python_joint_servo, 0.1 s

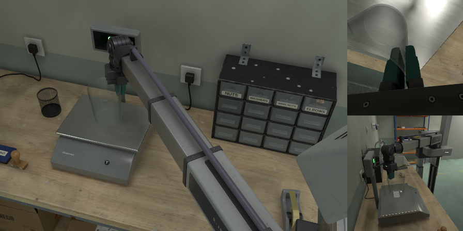R joints 48 206 206 4 -90 8, 601 -598 241, 6 4 -100, -83 -55 -7, 7. Torso joints 834. Base. Camera 128 422 1166, 19 -70 -69, -96 -27 2
arm.servo_j([0.843, 0.206, 0.206, 0.071, -1.564, 0.144])
arm.gripper.move(0.007)
torso.move(0.834)
base.move(0.000, 0.000, 0.000)

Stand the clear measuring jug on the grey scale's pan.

arm.servo_j([0.844, 0.207, 0.207, 0.074, -1.561, 0.143])
arm.gripper.move(0.000)
